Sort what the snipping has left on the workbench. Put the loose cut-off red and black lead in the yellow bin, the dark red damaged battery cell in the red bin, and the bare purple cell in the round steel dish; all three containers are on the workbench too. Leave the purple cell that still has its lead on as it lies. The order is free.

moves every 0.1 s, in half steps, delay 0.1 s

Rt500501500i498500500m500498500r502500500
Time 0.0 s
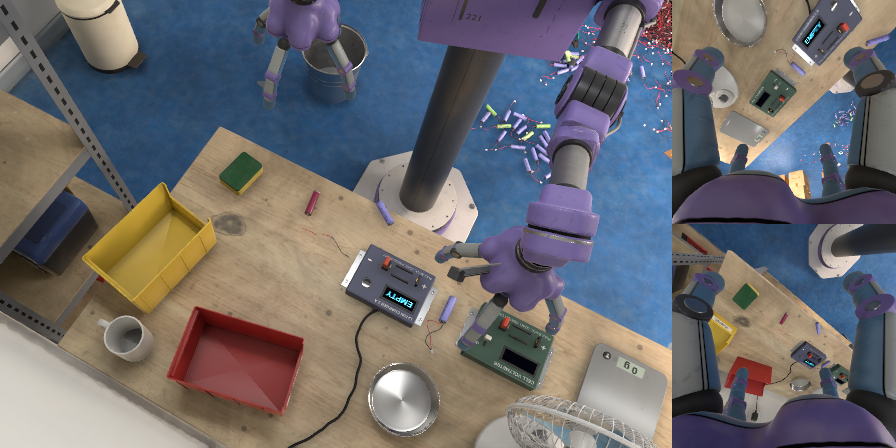C566 R494723431500600500582500443195t500390679i609500679m500609679r391500679 L580734320500600500418500557195t500610679i610500679m500390679r390500679

Rt500503501i493500502m500493502r507500502
Rt500521506i486500504m500486504r514500504
Rt500521506i486500504m500486504r514500504
Rt500521505i486500503m500486503r514500503
Rt500521504i486500503m500486503r514500503
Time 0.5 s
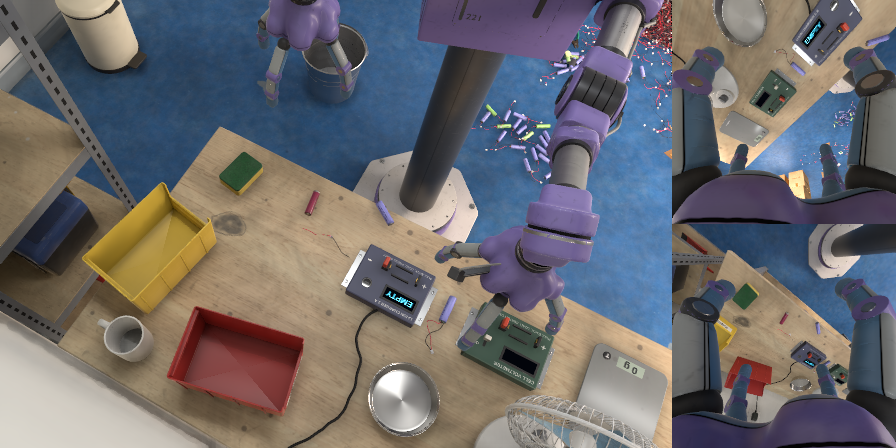C566 R494723431500600500582500443170t500408684i597500682m500597682r403500682 L580734320500600500418500557195t500610679i610500679m500390679r390500679

Rt500521502i486500502m500486502r514500502
Rt500518501i486500502m500486502r514500502
Rt500512499i486500501m500486501r514500501
Rt500509499i486500501m500486501r514500501
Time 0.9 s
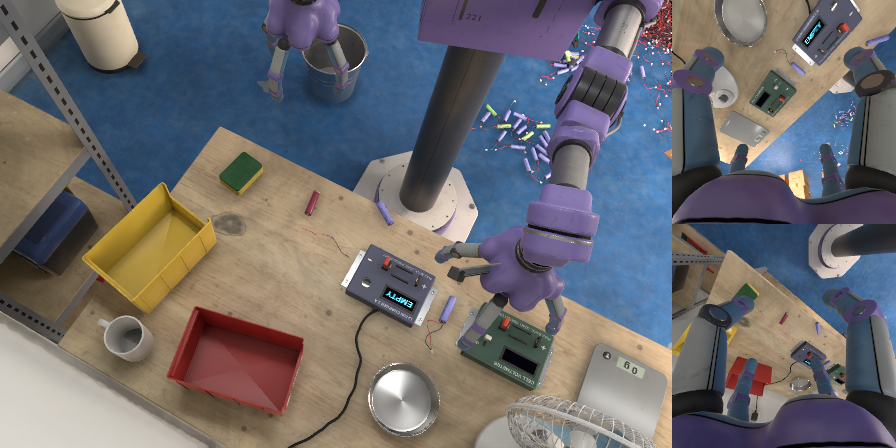C566 R494723431500600500582500443128t500433687i581500685m500581685r419500685 L580734320500600500418500557195t500610679i610500679m500390679r390500679

Rt500508498i486500500m500486500r514500500
Rt500509497i486500499m500486499r514500499
Rt500508497i486500499m500486499r514500499
Rt500508496i486500498m500486498r514500498
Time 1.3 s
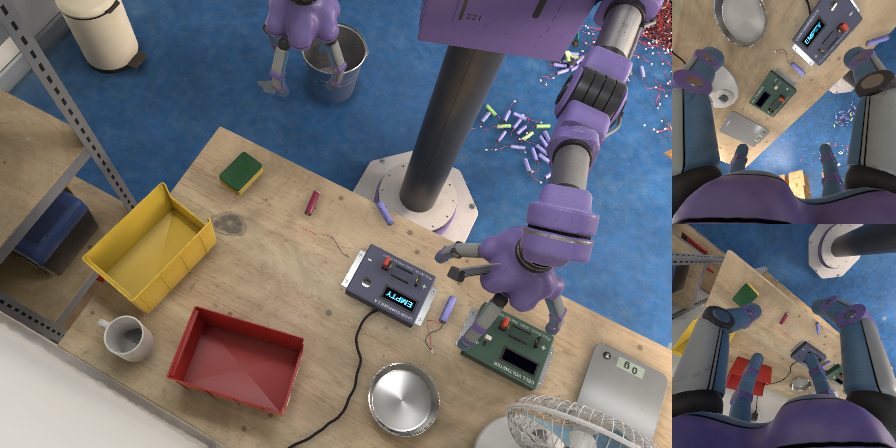C566 R494723431500600500582500443099t500445685i564500686m500564686r436500686 L580734320500600500418500557195t500610679i610500679m500390679r390500679

Rt500508496i486500498m500486498r514500498
R501502498t500508496i487500497m500487497r513500497
R505506497500496497500i487500497m500487497r513500497
R511510493499492494500i487500497m500487497r513500497
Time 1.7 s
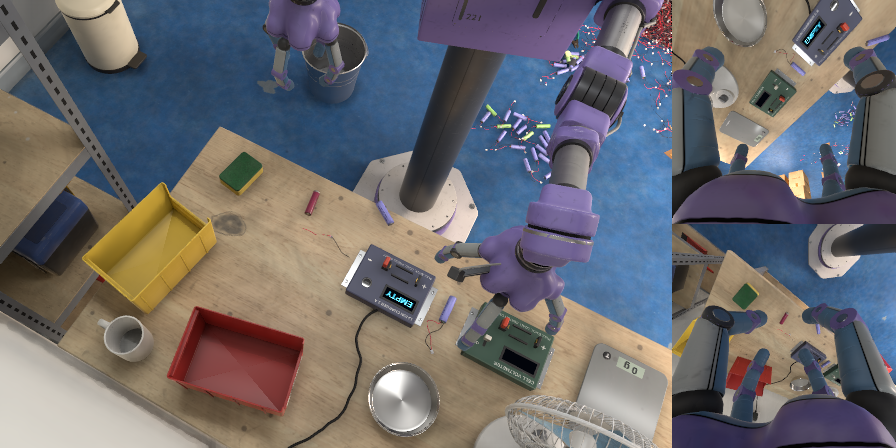C566 R494723431500600500582500443072t500455680i547500683m500547683r453500683 L580734320500600500418500557195t500610679i610500679m500390679r390500679

R515514489496488492500i489500497m500487496r511500497
R521520484496486489500i491500498m500487496r509500498
R529524480496482486500m500488495
R535528477494480485500i497500499m500488494r503500499
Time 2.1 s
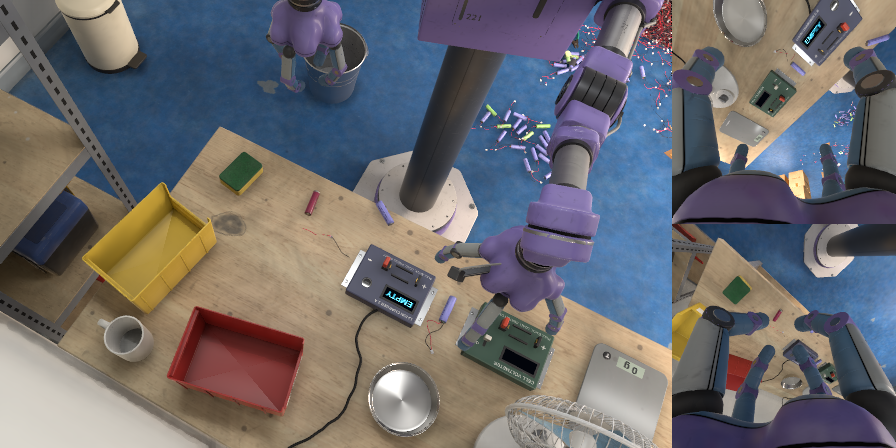C566 R497726429506600498586494449053t500458679i533500680m500531679r467500680 L580734320500600500418500557195t500610679i610500679m500390679r390500679

R540528476492476481500m500488494
R546532473489474475500m500488494
R554532469488474474500m500489493
R562532468484474472500m500489493
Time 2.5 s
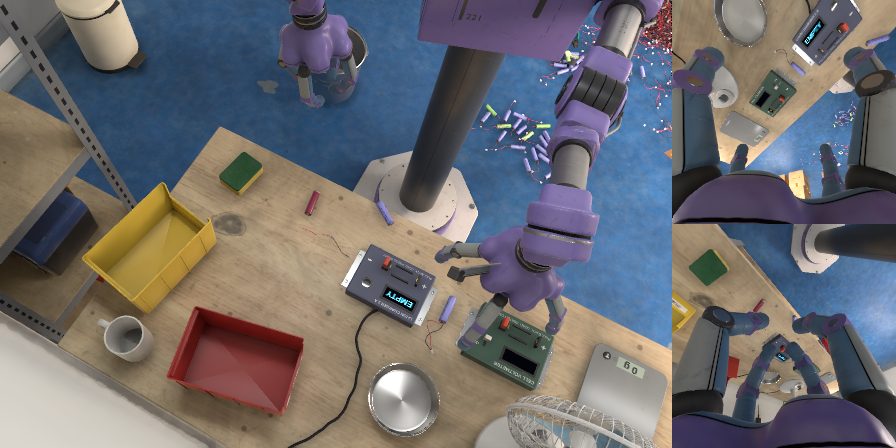C566 R506732424519598496592481465039t500458679i530500679m500516672r470500679 L580734320500600500418500557195t500610679i610500679m500390679r390500679

R567530469484474469500m500489492
R571528468481474466500m500490492
R575526466478476464500m500490492
R579520467475480461500m500491491
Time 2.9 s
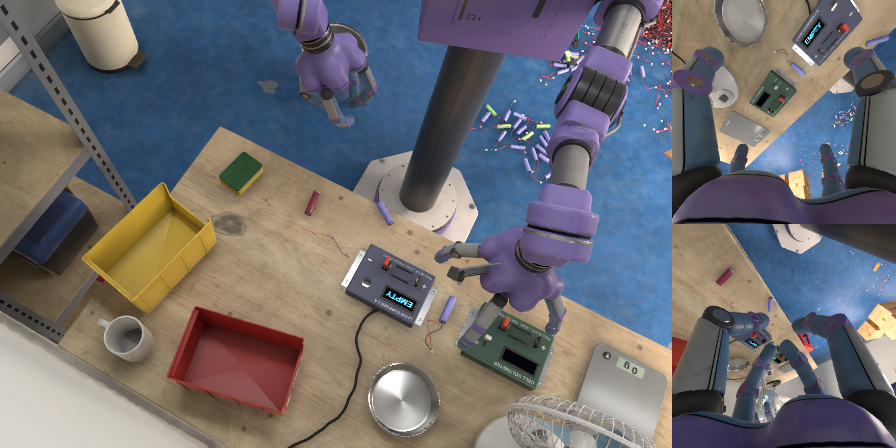C566 R520739417541591491590458486025t500458679i530500679m500503662r470500679 L580734320500600500418500557195t500610679i610500679m500390679r390500679

R578514466475482458500m500491491
R577506463473486460500m500491491
R576502461472492459500m500492491
R567496459470498457500m500492490
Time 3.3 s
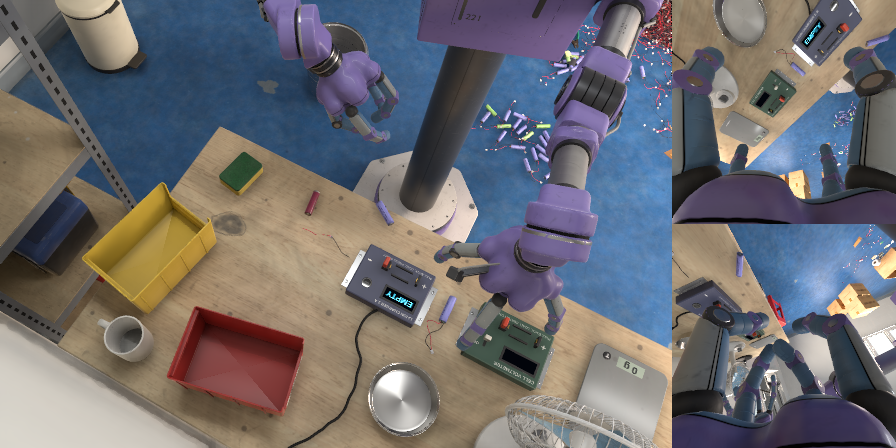C566 R537741411565574484576435506014t500458679i530500679m500492652r470500679 L580734320500600500418500557195t500610679i610500679m500390679r390500679

R558492457470502457500m500493490
R553488455472508461500m500493490
R542488452474514463500m500494490
R528490450475518464500m500494490
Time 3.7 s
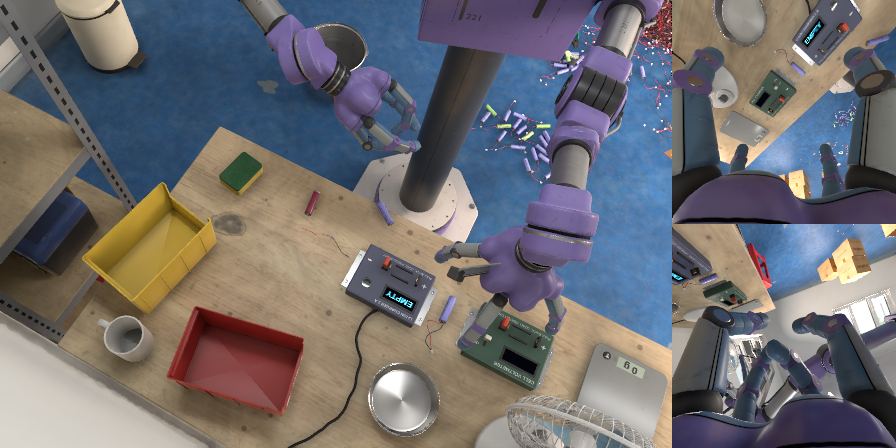C566 R550739402583548472554419521005t500458679i530500679m500483640r470500679 L580734320500600500418500557195t500610679i610500679m500390679r390500679

R518494450478524467500m500494489
R507498451480528471500m500495489
R494504451483532473500m500496490
R484512453488534477500m500498492
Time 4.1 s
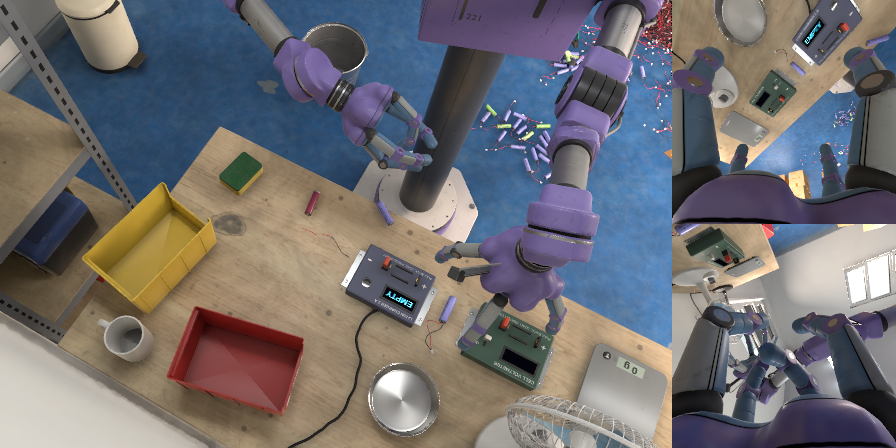C566 R554737392586522454538412528000t500458679i530500679m500476627r470500679 L580734320500600500418500557195t500610679i610500679m500390679r390500679

R476518457491536482500m500499493
R469526462494536485500m500500495
R466534466499536489500m500500495
R462542471502536491500m500500496
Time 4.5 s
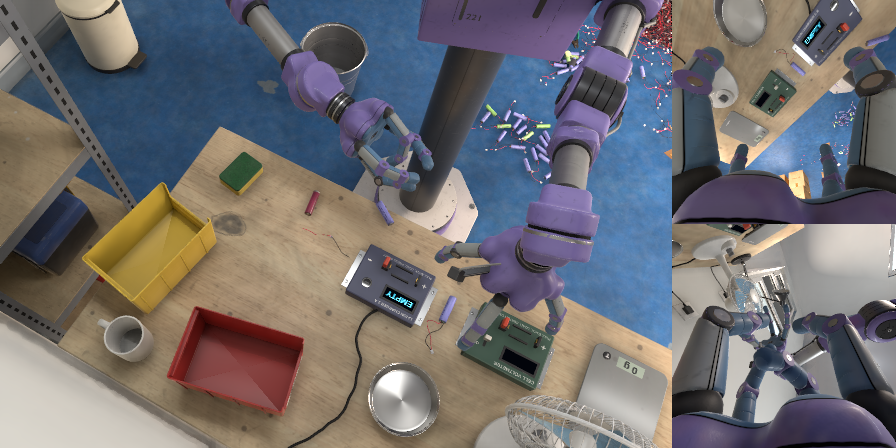C566 R549740382574507433532409526000t500458679i530500679m500474617r470500679 L580734320500600500418500557195t500610679i610500679m500390679r390500679

R459546477505534494500
R462548484508532496500
R463550488508530499500
R467552493510526500500
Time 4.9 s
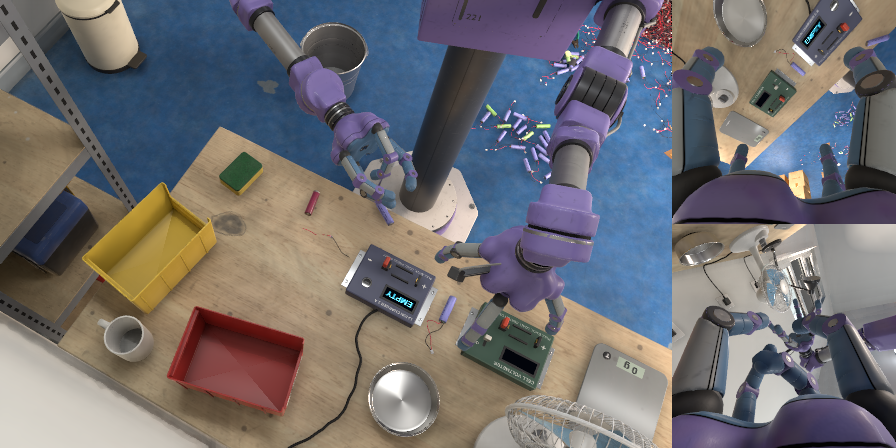C566 R541749376557505418532407516000t500458679i530500679m500474614r470500679 L580734320500600500418500557195t500610679i610500679m500390679r390500679

R468552497512524502500
R473550498512520502500
R477544502512518502500
R480540502510516503500
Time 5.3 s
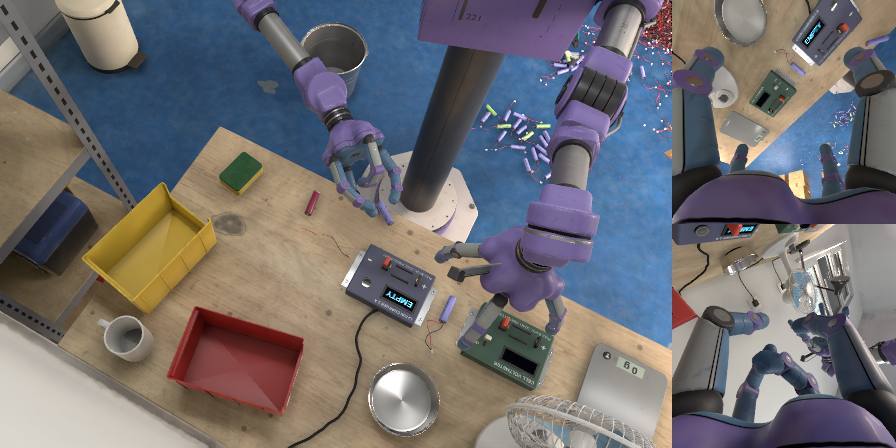C566 R533760375542512410534406504000t500458679i530500679m500474614r470500679 L580734320500600500418500557195t500610679i610500679m500390679r390500679

R486534504510512503500
R489526504509508502500
R492518504506506502500
R496510502
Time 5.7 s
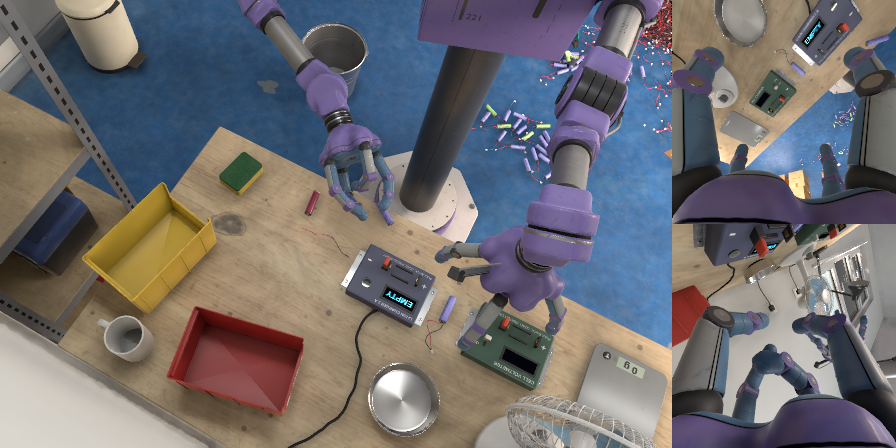C566 R530767376534518408535407495000t500458679i530500679m500474614r470500679 L580734320500600500418500557195t500610679i610500679m500390679r390500679

R497504500
hold
hold
hold
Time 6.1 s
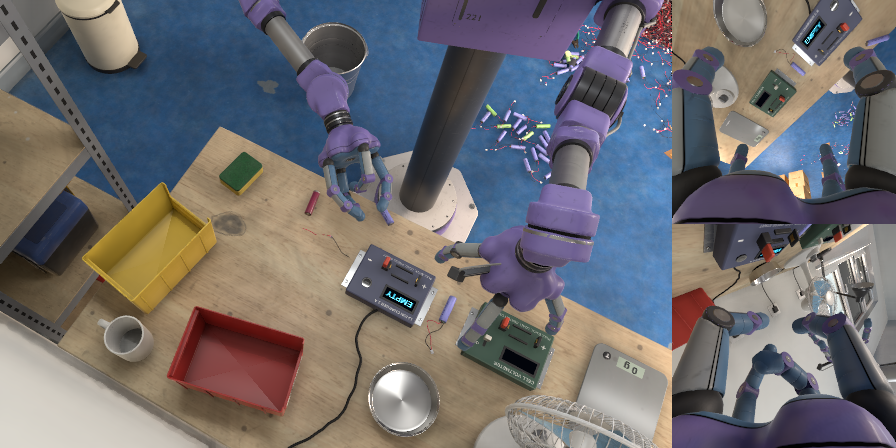C566 R529768376533519407536407493000t500458679i530500679m500474614r470500679 L580734320500600500418500557195t500610679i610500679m500390679r390500679

R492490494498510499500
R489482488498518499500
R503480490500514500500
R522482492503506500500
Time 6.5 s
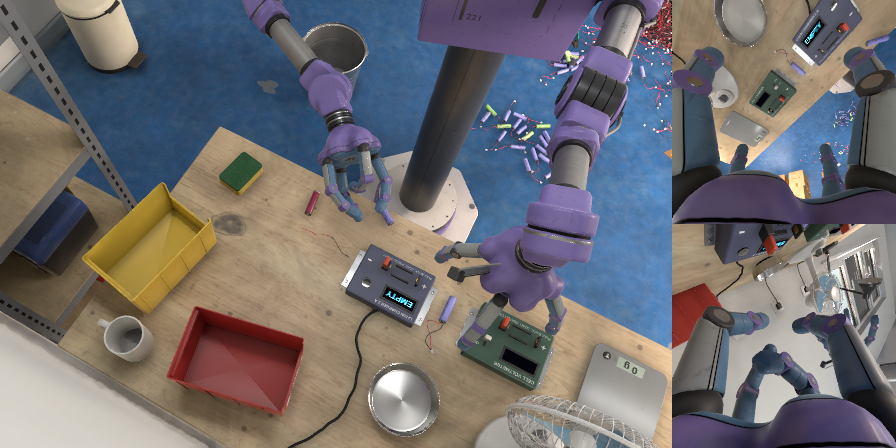C566 R527767375527519405535407492000t500458679i530500679m500474614r470500679 L580734320500600500418500557195t500610679i610500679m500390679r390500679

R535482495
R539482496504498498500
R547494503513494497500
R556512507522488495500
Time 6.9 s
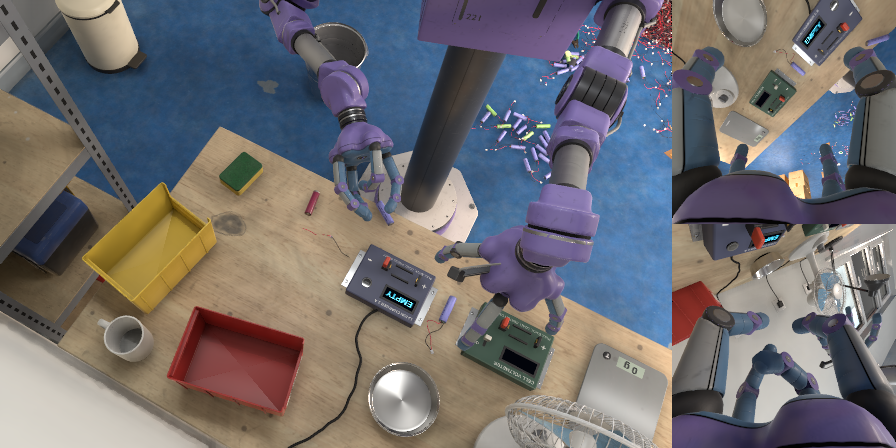C566 R533763374525520405534407489000t500458679i530500679m500474614r470500679 L580734320500600500418500557195t500610679i610500679m500390679r390500679

R551530516529488496500
R536542522535490495500
R518552525538496495500
R508556528539498496500
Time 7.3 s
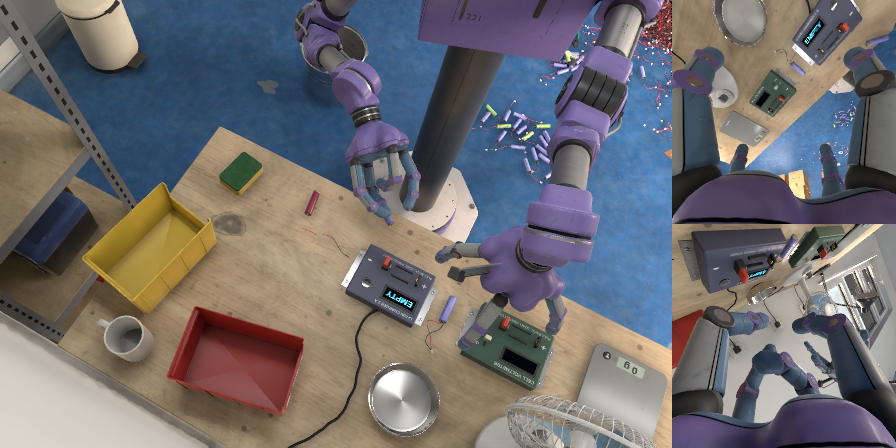C566 R543769377532536412532409474000t500458679i530500679m500474614r470500679 L580734320500600500418500557195t500610679i610500679m500390679r390500679

R505556532540500499500
R501554537540500502500
R498552540540500502500
R496550543540500505500
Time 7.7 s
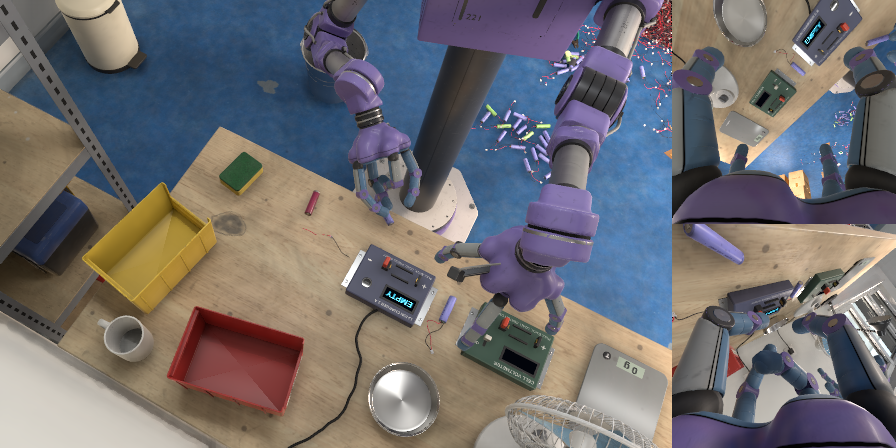C566 R545780384533557425531418452000t500458679i530500679m500474614r470500679 L580734320500600500418500557195t500610679i610500679m500390679r390500679

R490546546539502509500
R487540547538502511500
R483534543532502511500
R482528534527500512500
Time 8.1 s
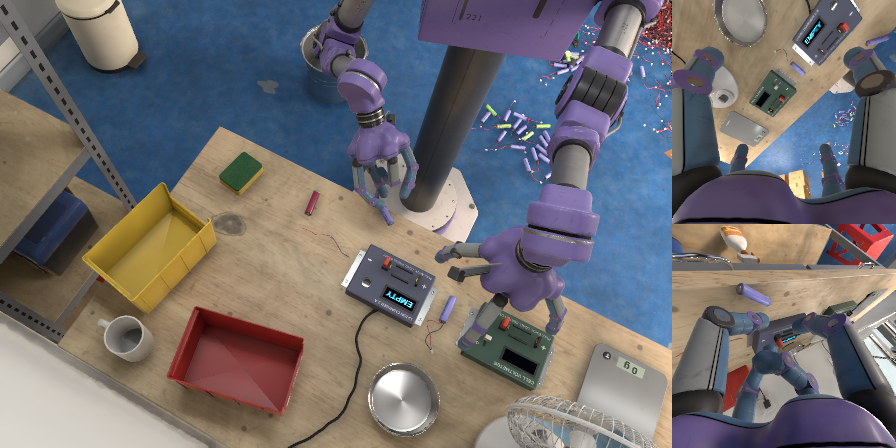C566 R545790394530576442534435432000t500458679i530500679m500474614r470500679 L580734320500600500418500557195t500610679i610500679m500390679r390500679

R483520527522500511500
R485514519516502508500
R484510513511502509500
R488506508508502506500
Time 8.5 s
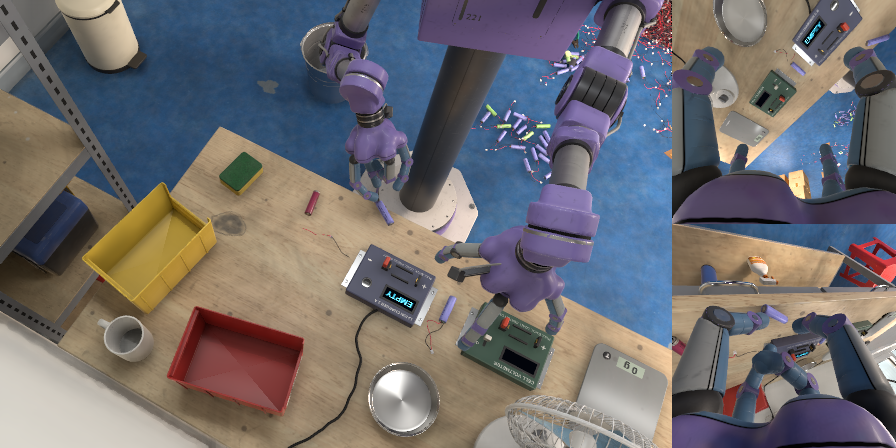C566 R542794401525585454538447424000t500458679i530500679m500474614r470500679 L580734320500600500418500557195t500610679i610500679m500390679r390500679

R492504506
R495502503503500503500
R499502502502500501500
hold
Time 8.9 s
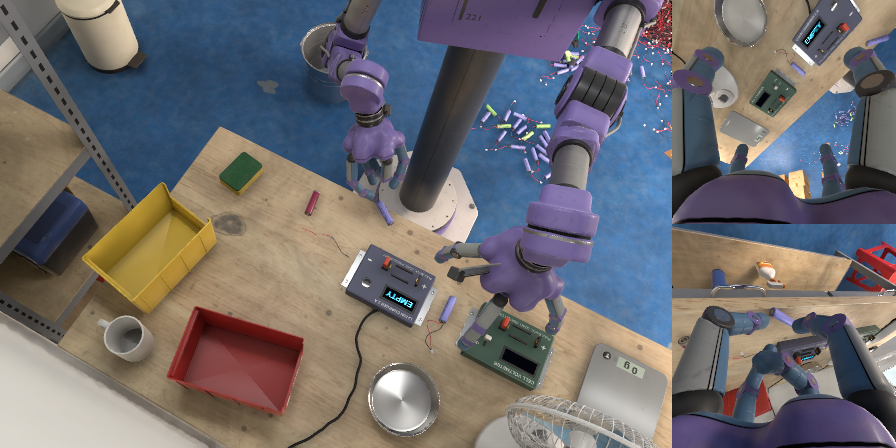C566 R540795402522587456539451422000t500458679i530500679m500474614r470500679 L580734320500600500418500557195t500610679i610500679m500390679r390500679

hold
Rt500506503
Rt500509501
Rt500512499
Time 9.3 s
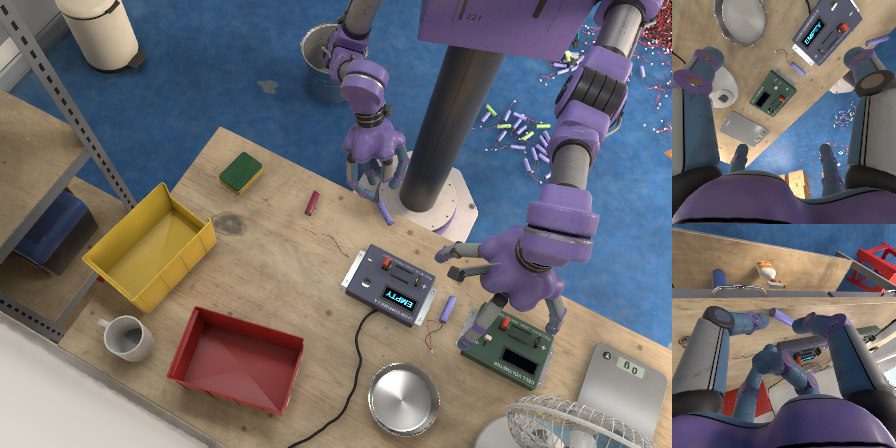C566 R540795402522587457539451422000t500459680i530500679m500474614r470500679 L580734320500600500418500557195t500610679i610500679m500390679r390500679

Rt500515496
Rt500515496
Rt500515495
Rt500514494
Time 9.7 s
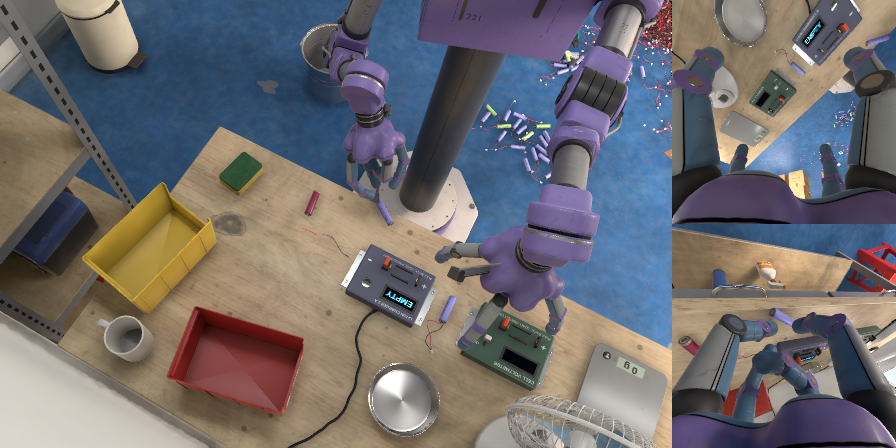C566 R540795402522587457539451422000t500477677i530500679m500474614r470500679 L580734320500600500418500557195t500610679i610500679m500390679r390500679

Rt500514493
Rt500514493
Rt500513493
Rt500512493
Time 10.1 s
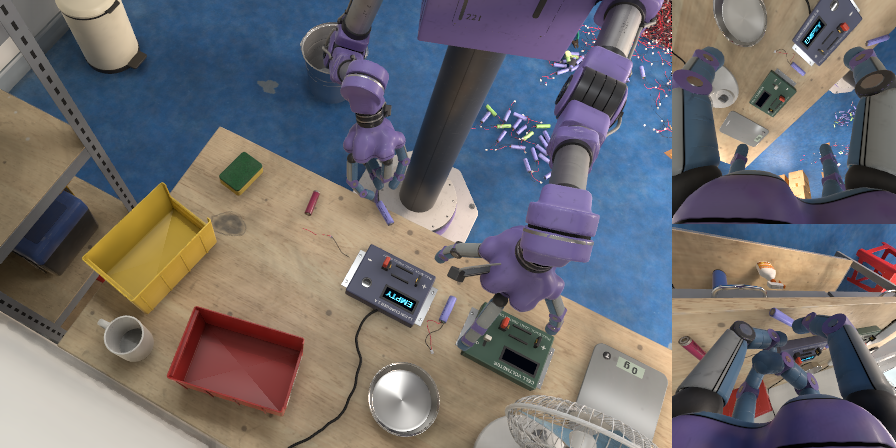C566 R540795402522587457539451422000t500495669i530500679m500474614r470500679 L580734320500600500418500557195t500610679i610500679m500390679r390500679

Rt500512493
Rt500512492
R501506496t500512492
R503520490t500512490
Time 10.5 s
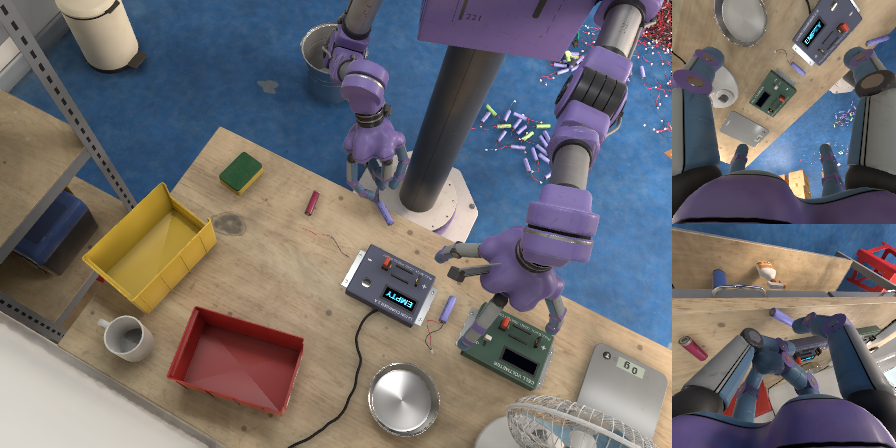C566 R540795402522587457539451422000t500510661i530500679m500474614r470500679 L580734320500600500418500557195t500610679i610500679m500390679r390500679

R507534482t500509490
R509546476500502500500t500506493m500498500
R509546476t500505494
R508544481t500505494
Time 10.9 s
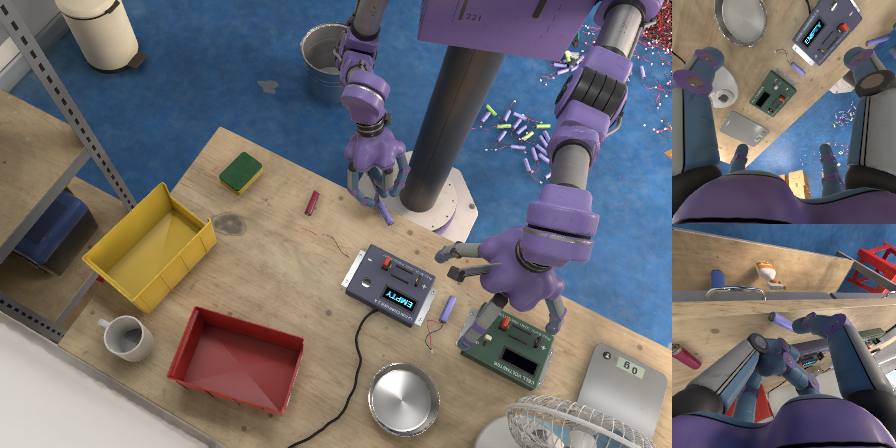C566 R541802399522587457539451422000t500516655i530500679m500477613r470500679 L580734320500600500418500557195t500610679i610500679m500390679r390500679

R507536485502500501500t500505494
R507528488t500505494
R505520491t500505494
R504516495t500505493
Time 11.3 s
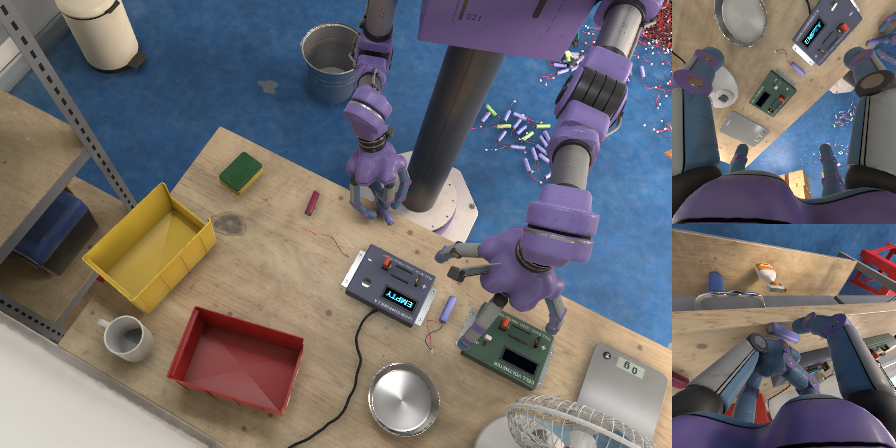C566 R543809395522588458539452421000t500518652i530500679m500477612r470500679 L580734320500600500418500557195t500610679i610500679m500390679r390500679

R503510497
Rr499499501
R501504498500500500500t500505495r498498502
Rt500505496r498496502
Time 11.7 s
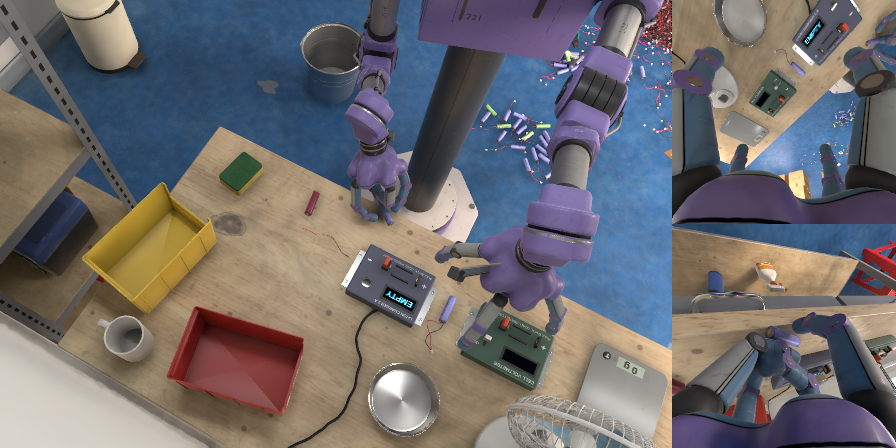C566 R543811394521588457539452421000t500518651i530500679m500476612r472501678 L580734320500600500418500557195t500610679i610500679m500390679r390500679

Rt500505496r497495502
Rt500505497r496495503
R500502500t500505495r496494502
R500498500t500505493r495494503
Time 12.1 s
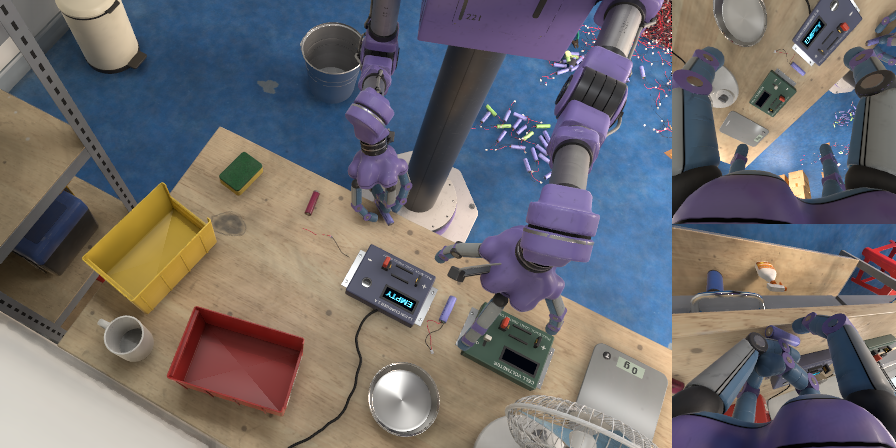C566 R543811394521588457539452421000t500517653i530500679m500476612r472500678 L580734320500600500418500557195t500610679i610500679m500390679r390500679

Rt500505493r494495502
Rt500505493r493496502
Rr493499502
Rt500505495r494501501
Rr495502501
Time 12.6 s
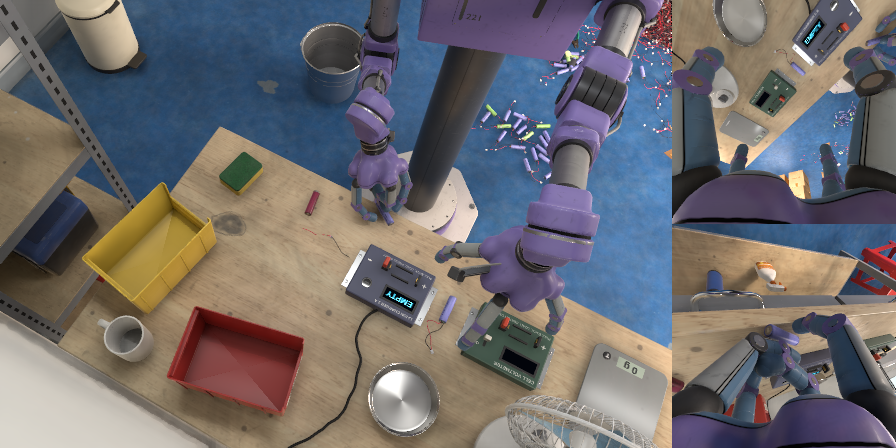C566 R543810394521588457539452421000t500518651i530500679m500476612r469498679 L580734320500600500418500557195t500610679i610500679m500390679r390500679

Rt500505496i494500500r505502500
Rt500505496
Rt500505497i494500500
Rt500505495i494500500r503500500
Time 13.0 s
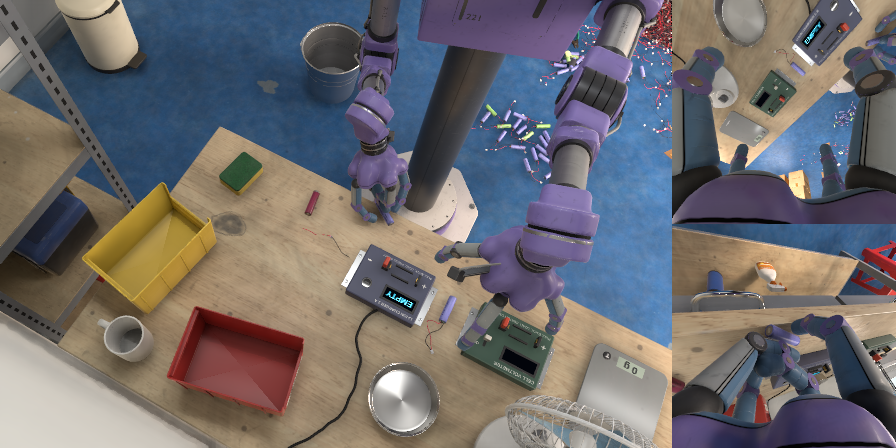C566 R543811394521588457539452421000t500517654i526500679m500476612r471501680 L580734320500600500418500557195t500610679i610500679m500390679r390500679

Rt500505493i494500500r502500500
Rt500505494i494500500r503500500
Rt500505493i494500499r503501500
Ri494499499r503501500
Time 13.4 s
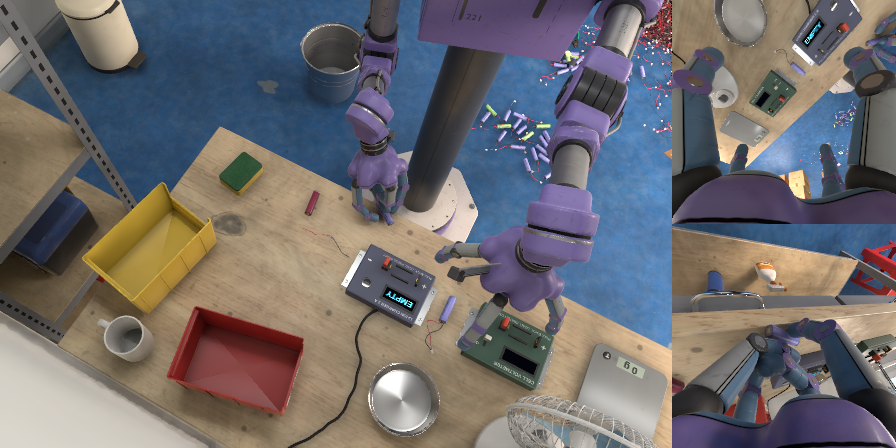C566 R543811394521588457539452421000t500518652i520500679m500476612r474501680 L580734320500600500418500557195t500610679i610500679m500390679r390500679

Rt500505494i494499499
Rt500505495i494500499r502500500
Ri497500501
Rt500505493
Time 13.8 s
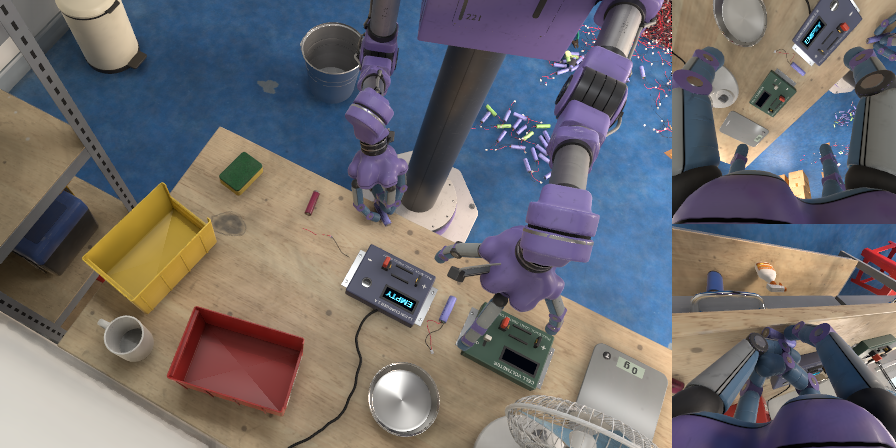C566 R543811394521588457539452421000t500518651i513500678m500477612r477502680 L580734320500600500418500557195t500610679i610500679m500390679r390500679

Rt500505494r502500500
Rt500505494i500501500r503501500
Rt500505493r504501499
R497500500500504500500i501501499r504501499
